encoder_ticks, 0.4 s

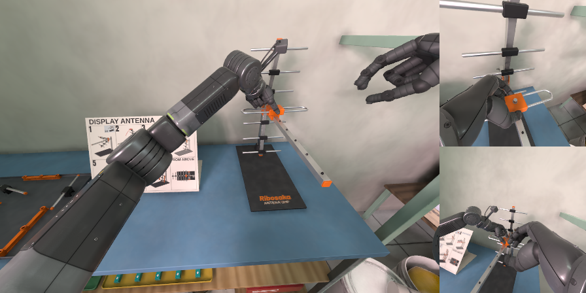R joints 77 33 2 107 73 -99 34, 488 -221 424, 26 64 -72, 86 18 47, 24, tips 15 28 124, 24 66 125, 6 66 125, -10 40 66, -22 39 59. L joints 99 2 -56 57 55 -69 74, 688 -94 302, 11 -64 -76, -98 -19 2, 22, tips 15 -22 124, 14 -74 124, 7 -45 62, -10 -43 56, -22 -42 51. Torso joints 212. Base. Head 9 29. Camera 146 11 514, 80 13 -58, 15 -99 -2
2923,2420,2076,3263,2879,921,2440,24,15,28,124,24,66,125,6,66,125,-10,40,66,-22,39,59,3169,2071,1406,2691,2668,1262,2892,22,15,-22,124,14,-74,124,7,-45,62,-10,-43,56,-22,-42,51,212,0,0,2048,2146,2373

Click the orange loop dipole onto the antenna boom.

2921,2420,2077,3264,2879,922,2440,24,15,27,124,24,66,125,6,66,125,-10,40,65,-21,39,59,3171,2078,1394,2694,2675,1272,2897,25,15,-21,124,14,-77,125,7,-45,62,-10,-43,55,-21,-42,51,212,0,0,2048,2145,2372
